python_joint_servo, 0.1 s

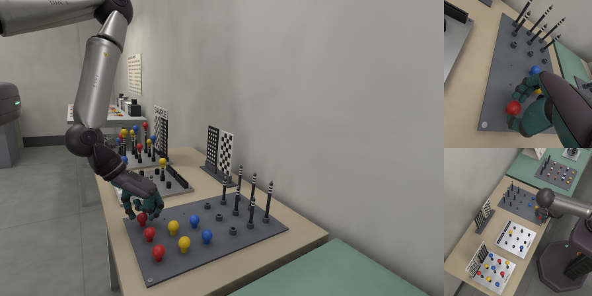R joints -29 74 -22 127 2 -51 37, 406 4 859, 0 0 -100, 98 -18 0, 31, tips 15 24 124, 24 70 125, 6 71 125, -10 40 66, -21 39 59. Torso joints 863. Base. Camera 369 -553 1208, 40 87 -27, 91 -40 8
arm.servo_j([-0.497, 1.296, -0.376, 2.214, 0.031, -0.883, 0.652])
arm.gripper.move(0.031)
arm.move_thumb(0.015, 0.024, 0.124)
arm.move_index(0.024, 0.070, 0.125)
arm.move_middle(0.006, 0.071, 0.125)
arm.move_ring(-0.010, 0.040, 0.066)
arm.move_little(-0.021, 0.039, 0.059)
torso.move(0.863)
base.move(0.000, 0.000, 0.000)

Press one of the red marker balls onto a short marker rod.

arm.servo_j([-0.497, 1.300, -0.375, 2.210, 0.034, -0.882, 0.652])
arm.gripper.move(0.027)
arm.move_thumb(0.015, 0.031, 0.123)
arm.move_index(0.024, 0.066, 0.125)
arm.move_middle(0.006, 0.068, 0.125)
arm.move_ring(-0.010, 0.040, 0.065)
arm.move_little(-0.021, 0.039, 0.058)
